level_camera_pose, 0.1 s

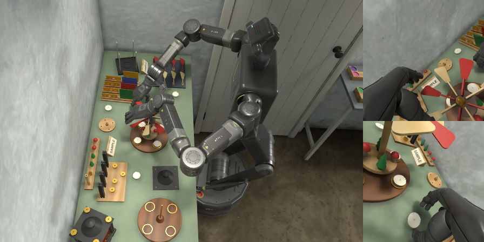R -79 1467 1132, 0 100 0, -76 0 -64, 52, tips 15 13 124, 24 80 125, 6 80 125, -10 40 66, -22 39 60. L -68 1286 900, 0 100 0, 99 0 -15, 96, tips 15 12 123, 21 -106 124, 4 -106 125, -13 -107 122, -28 -104 102. Base. Camera 1521, 8 81 57, 99 -10 0
R480867533500600500424500436052t500500500i500500500m500500500r500500500l500500500 L483822475500600500599500485096t500500500i500500500m500500500r500500500l500500500 B500500500

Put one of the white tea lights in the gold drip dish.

Rl500500499
